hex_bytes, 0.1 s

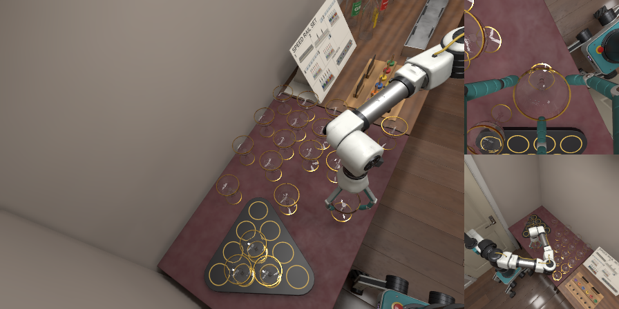R 180 906 355, 1 100 0, -6 0 -100, 81, tips 0 -46 199, 41 24 199, -41 24 199. Base. Camera 1069, -17 83 53, 98 20 0

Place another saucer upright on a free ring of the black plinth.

70489E8008008008009E5800800800800800800800800800800800800
